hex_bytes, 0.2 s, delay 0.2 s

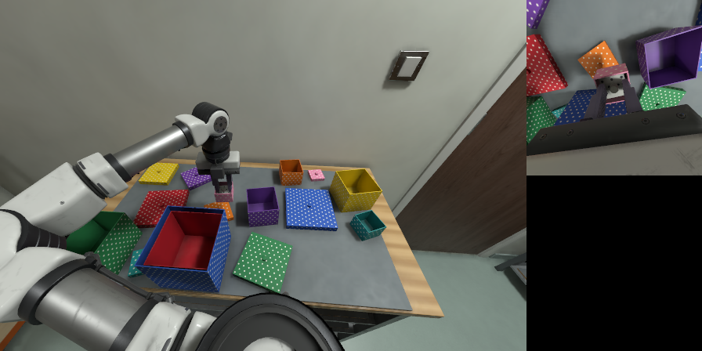R -122 427 394, -1 100 -1, 100 1 5, 28. Base. Camera 586, 0 69 72, 100 0 0

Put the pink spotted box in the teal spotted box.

782A5B7E180B8047A2B3B800800800
